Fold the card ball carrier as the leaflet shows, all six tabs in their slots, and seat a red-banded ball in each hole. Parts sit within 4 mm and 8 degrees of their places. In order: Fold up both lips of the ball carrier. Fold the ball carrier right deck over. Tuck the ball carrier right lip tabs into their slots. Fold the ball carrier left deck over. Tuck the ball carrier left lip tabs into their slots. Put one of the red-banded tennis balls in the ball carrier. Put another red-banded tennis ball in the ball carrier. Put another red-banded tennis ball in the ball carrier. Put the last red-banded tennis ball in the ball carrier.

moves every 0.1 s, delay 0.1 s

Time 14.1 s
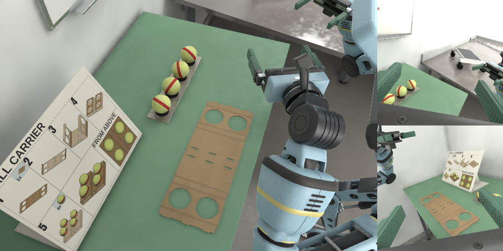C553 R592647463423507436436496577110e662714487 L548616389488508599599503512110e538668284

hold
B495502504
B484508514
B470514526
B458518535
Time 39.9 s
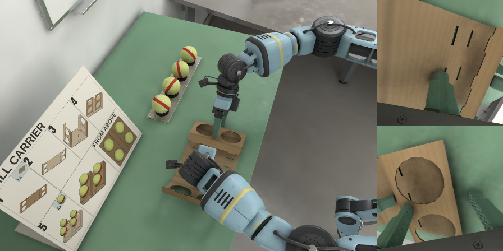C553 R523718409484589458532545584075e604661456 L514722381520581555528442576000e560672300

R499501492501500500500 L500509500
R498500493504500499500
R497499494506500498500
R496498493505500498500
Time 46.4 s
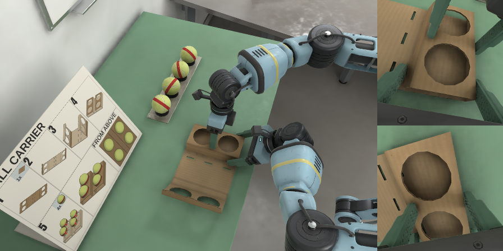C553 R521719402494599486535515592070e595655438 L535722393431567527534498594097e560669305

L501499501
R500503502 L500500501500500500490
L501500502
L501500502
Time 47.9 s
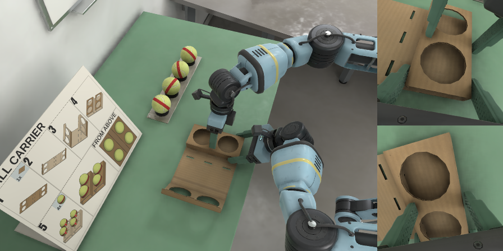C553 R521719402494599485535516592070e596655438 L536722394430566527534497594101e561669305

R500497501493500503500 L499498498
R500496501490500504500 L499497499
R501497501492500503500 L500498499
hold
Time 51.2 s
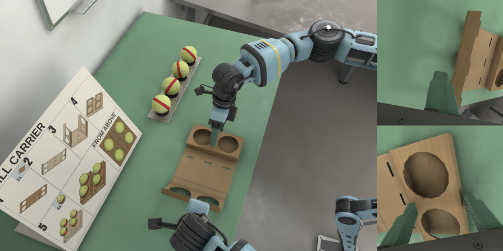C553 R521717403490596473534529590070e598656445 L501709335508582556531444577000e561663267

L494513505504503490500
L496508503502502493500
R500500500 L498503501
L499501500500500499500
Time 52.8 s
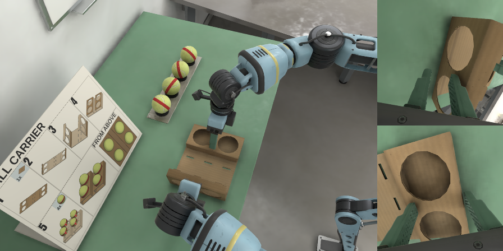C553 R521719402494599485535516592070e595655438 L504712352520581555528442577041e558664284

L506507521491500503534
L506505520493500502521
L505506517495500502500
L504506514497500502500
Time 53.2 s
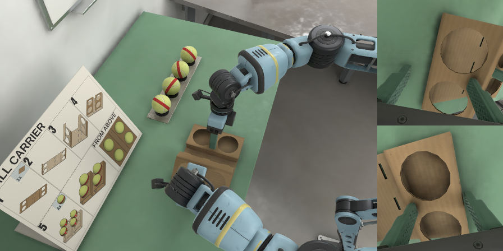C553 R521719402494599485535516592070e595655438 L506716361516588544530453583084e558662290

L502506509498500501500
L501506504498500500500
hold
hold
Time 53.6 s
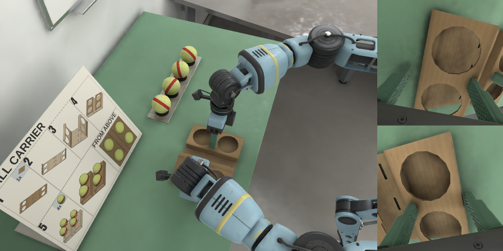C553 R521719402494599485535516592070e595655438 L508717364515590541531456584084e558663292

hold
R500508501 L500503501498500501494
R500510501 L500504503496500501486
L501505505494500502500
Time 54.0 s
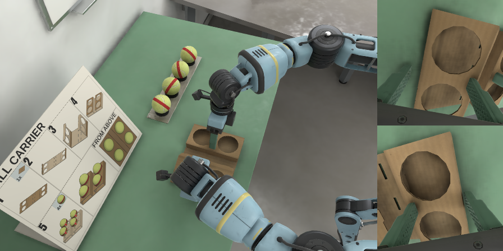C553 R521719402494599485535516592070e595655438 L508718364514590540531457585078e558663293

L501505506493500503500
L501503507493500503500
L501499507494500502500
L501497507496500501500
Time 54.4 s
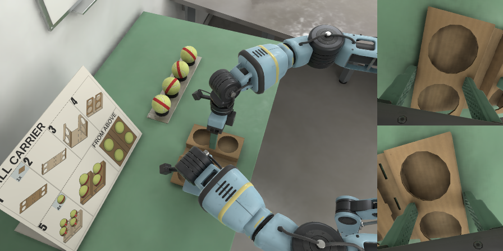C553 R521719402494599484535517592070e595655438 L509719366510595530532468589071e558661298

L502495508
L502494510
L503494511502500499500
L504494512503500499500
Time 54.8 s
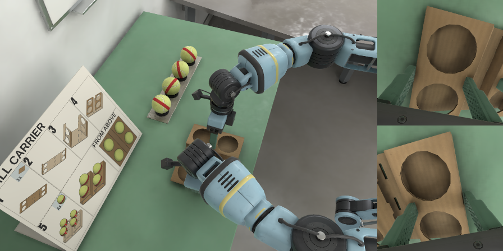C553 R521719402494599485535517592070e596655438 L509718367510596527532471590071e558660299

L505494513
L505496515501501500500
L505498515499501500500
L504501513499501500500
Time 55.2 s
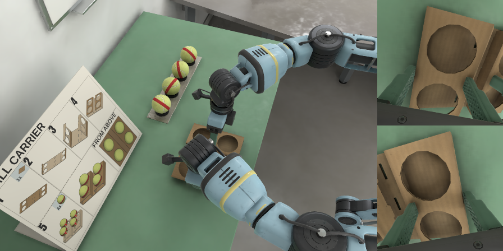C553 R521719403494599485535516592069e596655438 L510716370509596527532471590072e559659301

L503502511499500500500
hold
L502501507
hold
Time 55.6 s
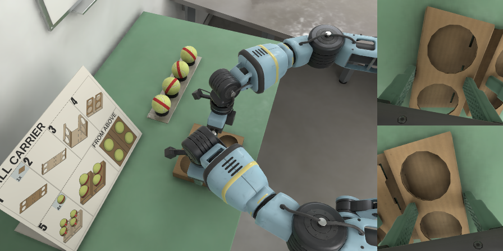C553 R521719403494599485535516592070e596655438 L511716372508597523532476591071e559658304

hold
L501503504499501500500
L500504503496500501500
R501508499 L499505502494500502500
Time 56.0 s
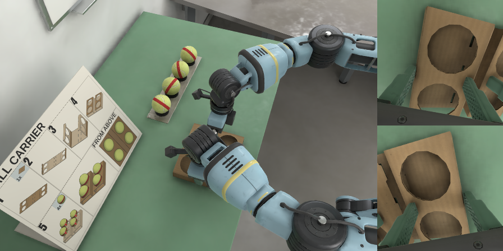C553 R521719403494599485535516592070e596655438 L511717372507598521533478592071e559658305

R501505500 L498506501494500502500
R501499501 L498505501497500501500
R501493501 L499502501
R501489501501500502500
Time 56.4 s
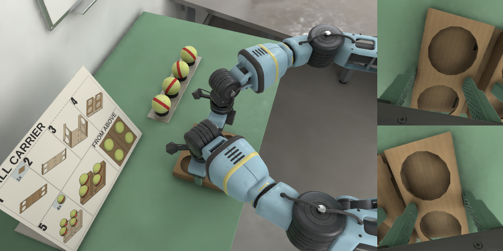C553 R521718403494599486535515592070e596655438 L510718372505599513533486593070e560657309

R503487500502501505500
R506490498503502508500
R509493495504502512500
R512496494505502515500e513480524
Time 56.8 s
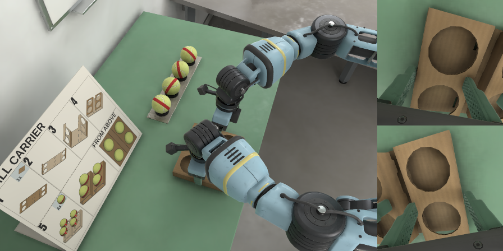C553 R523714402485598489536515592070e598651443 L510718372505599514533485593070e560657309

R514496493505502516500e512479520
R514496492505502517500e510482515
R514497491506503517500e508487510 L500501500e499497502
R513497490506503516500e504490504
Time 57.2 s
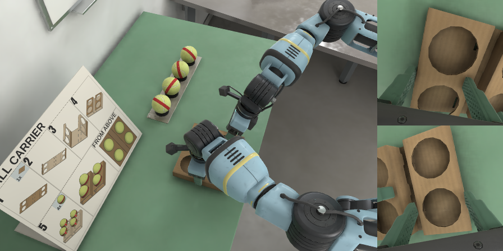C553 R529712399461592498535516592070e603643452 L510718372505599514533485593070e560657309

R511496487506502516508e500490497
R506497481508502515500e493493485
R501499474510502513512
R496502467512501511500
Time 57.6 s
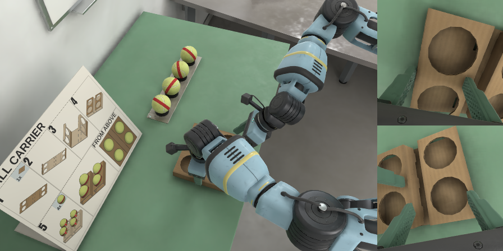C553 R533711392441581509534514593085e602638450 L510718373505599514533485593070e560656309

R491502462513501510513
R487502461511501508500
R486503465509501506506e487507450
R488503474505501504500
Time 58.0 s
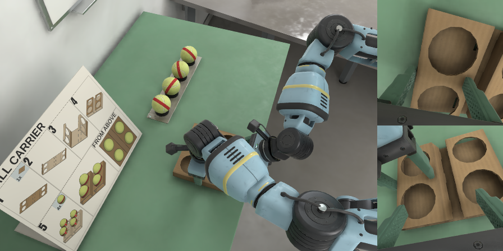C553 R528712375431568524534501594108e593642426 L510718372505599514533485593070e560656309

R491502483502500502500
R495500492
hold
R500500500
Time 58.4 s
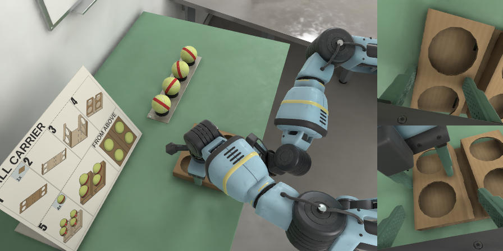C553 R525712371430567526535500594108e592643420 L510718372505599514533485593070e560656309

hold
R500501501
R500504500
R501508500500500500497
R502513500499500500500
R501516500498500501500
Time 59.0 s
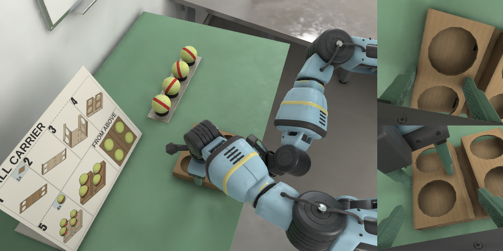C553 R525715371430567525534501594105e592645420 L510718372505599514533485593070e560656309

R500517500
R500514500
R500511500
R500507500499500500500
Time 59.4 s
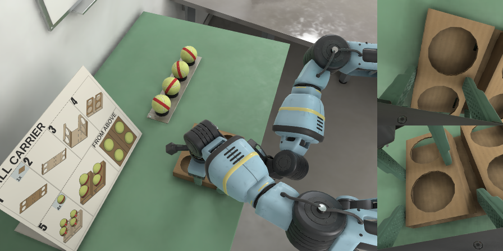C553 R526721371429567524534502594105e591649420 L510718372505599514533485593070e560656309

hold
hold
R500501500 L499503500
R500498500499500500491 L499505500
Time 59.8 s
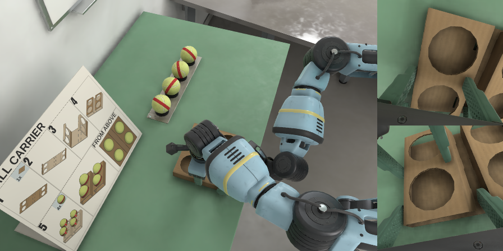C553 R526722370429566525535502594105e591650420 L510718372505599514533485593070e560656309

R499498500 L500504500
hold
hold
R499499500500500500490
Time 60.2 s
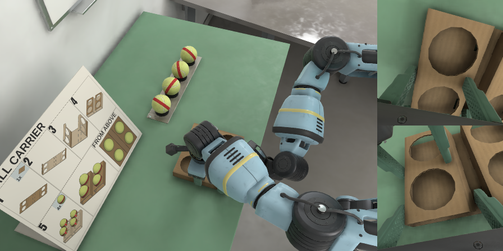C553 R526721370430567524535502594097e591649420 L510719372505599515533485593070e560657309

R499499499
R498500499499500500490
R498500498e500497497 L500503499
R499500498
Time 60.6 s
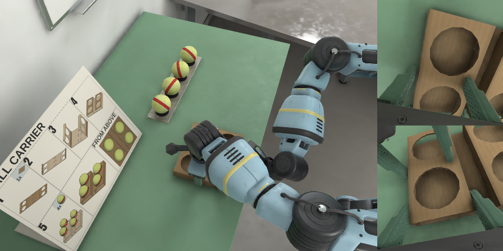C553 R526721370430567524534503594084e591649420 L510719373505599515533484593070e560657309

hold
R500500499501500500494
hold
R500499499500500500490
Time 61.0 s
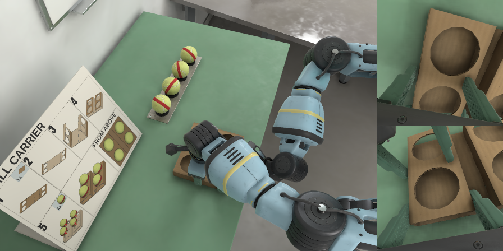C553 R525721370430567524535503594084e591649419 L510719373505599515533485593070e560656309

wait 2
R499500500 L501503500
L501504500
R500501500
R500501500501499500519
R500500500 L501502500501501499500
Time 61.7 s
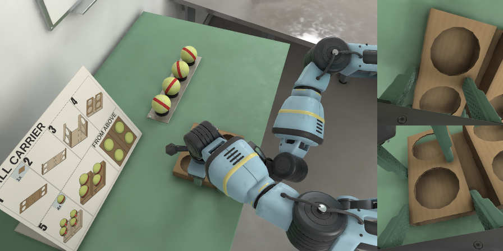C553 R525721369430567524535503594085e591649418 L510719372505599515533485593070e560656309

R500499500 L500500500503501499500
R500498501 L500498499507500497500
R500497502 L500496499510500496500
L500497499508500497500
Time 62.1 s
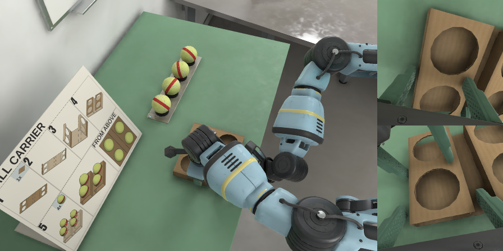C553 R525721370430567524535503594103e591649419 L510718372508597522533476591070e559657307

L500499500
R501500500
hold
hold
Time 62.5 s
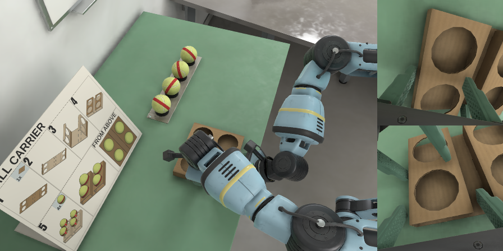C553 R526720370430567524534502594103e591648419 L510718372510596527533471590070e559658303

hold
R501497499 L499496498
R504493499 L499492496
R508488498 L497487491500500502500
R509484497 L496484486500500505500
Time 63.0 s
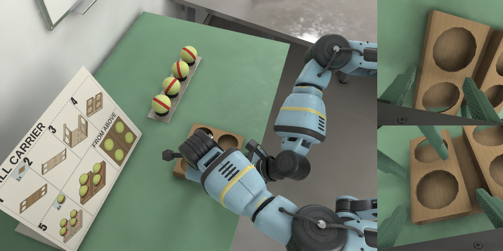C553 R527717369429567524534503594103e592646420 L509714370509596527533472590070e559656301

R507481501 L494483481501501509500
R503481507500501501496 L493485477501501513503
R495484516501501503500 L492487474502501515500
R486488525502500504496 L492487473502501517500
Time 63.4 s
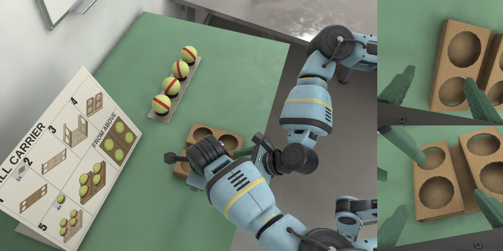C553 R529710371429566524535503594099e592642422 L507709362495596528538476590073e558652290

R477493535502500504500e504494518 L493488472502502517500
R471495540502501504495e504497519 L493487473502502517503
R469496543503501505500e504501519 L493487473502501517500
R469497543503501505496e504503519 L493487473501501517500
